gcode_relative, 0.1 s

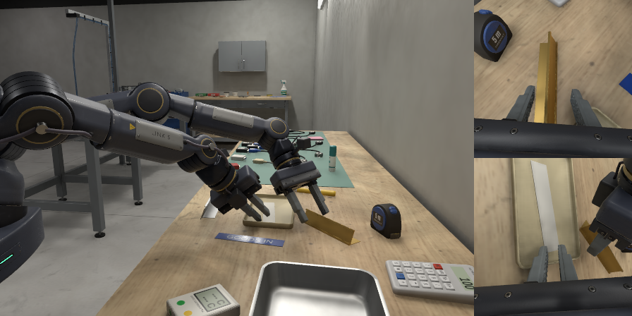R 633 320 31, 58 40 -72, 79 -3 62, 14. L 756 333 33, 46 -46 -76, -80 -59 -13, 52. Camera 696 -482 343, -14 97 -22, 99 15 0

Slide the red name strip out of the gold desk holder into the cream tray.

T1 G91 G1 X-1.8 Y0.3 Z-0.1
T2 G91 G1 X-0.5 Y-0.1 Z3.4
